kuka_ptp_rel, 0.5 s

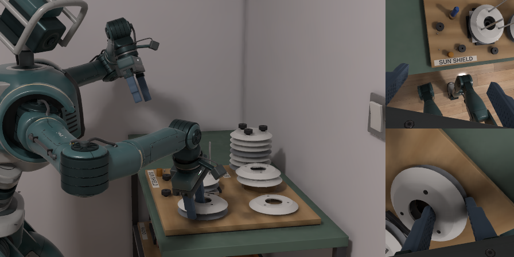R joints 79 78 -80 122 -90 71 -98, 405 -279 48, 20 26 -94, -59 -74 -33, 44. L joints 93 44 -54 129 102 -100 67, 344 110 240, 28 -29 -92, -38 -91 17, 110. Torso joints 323. Base. Camera 77 -1545 582, 24 94 -25, 97 -24 0

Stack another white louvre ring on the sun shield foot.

R: PTP_REL {A1 4.69, A2 -0.01, A3 -0.67, A4 0.00, A5 2.71, A6 3.02, A7 0.24}
R: GRIP(27.5)
L: PTP_REL {A1 -0.15, A2 0.06, A3 -0.06, A4 0.11, A5 -0.14, A6 0.10, A7 -0.02}
SET_torso({t1 1.0})
